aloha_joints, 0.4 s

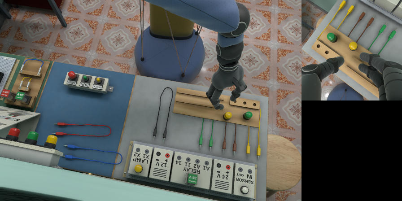R joints 119 2 -117 112 -49 -2 -96, 667 217 84, 28 21 -94, 43 -90 -7, 36, tips 0 -30 177, 15 28 178, -15 28 178. Torso joints 574. Base. Camera 1008 -27 949, -34 -5 -94, -9 100 -2
[2.078, 0.042, -2.043, 1.956, -0.864, -0.031, -1.677, 0.24, 0.000, -0.030, 0.177, 0.015, 0.028, 0.178, -0.015, 0.028, 0.178, 0.574, 0.000, 0.000, 0.000]

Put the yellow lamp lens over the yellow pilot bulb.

[2.030, 0.011, -2.067, 1.860, -0.848, -0.027, -1.734, 0.24, 0.000, -0.030, 0.177, 0.015, 0.029, 0.178, -0.015, 0.029, 0.178, 0.574, 0.000, 0.000, 0.000]
